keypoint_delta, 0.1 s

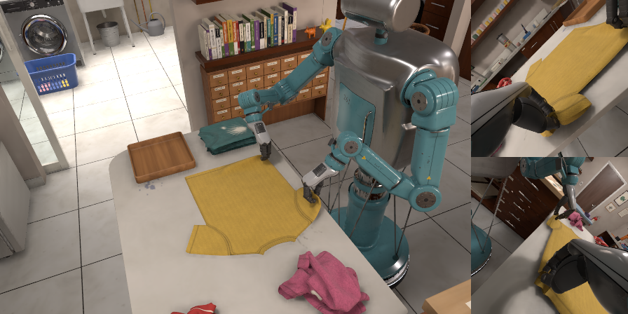R 50 864 1120, 0 100 0, 29 0 -96, 0, tips 15 42 122, 20 57 125, 3 56 124. L 195 863 878, 0 100 0, 93 0 35, 0, tips 14 -37 126, 21 -51 126, 3 -48 124. Base. Camera 899, -4 61 79, 100 7 0

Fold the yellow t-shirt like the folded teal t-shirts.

R505501502500500499500500499t503523489i500483493m501494497 L504500501501500501501500501t505464483i498522490m502508495
